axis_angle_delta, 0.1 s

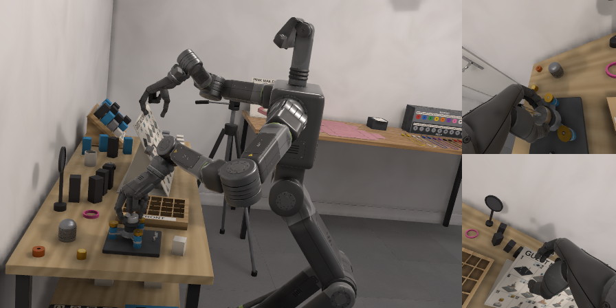R 483 -34 312, 0 0 -100, 100 3 0, 45, tips 15 17 124, 24 77 125, 7 77 126, -10 40 66, -21 40 59. L 413 379 90, 0 0 -100, -71 -71 0, 36, tips 15 -21 125, 24 -72 125, 7 -72 125, -10 -40 66, -22 -39 60. Base. Camera 41 1668 690, 8 -96 -27, -98 -12 14

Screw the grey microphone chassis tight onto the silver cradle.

right gripper: 4.5; thumb: -0.1 0.0 0.0; index: 0.0 0.0 0.0; middle: 0.0 0.0 0.0; ring: 0.0 0.0 0.0; little: 0.0 0.0 0.0
left position: 0.0 0.0 0.0; rotation: -0.02 0.02 -1.00 3.3; gripper: 2.0; thumb: 0.0 -1.3 -0.3; index: -0.1 0.5 -0.1; middle: 0.0 0.5 -0.2; ring: 0.0 0.0 -0.2; little: 0.0 0.0 -0.2
base: 0.0 0.0 0.0
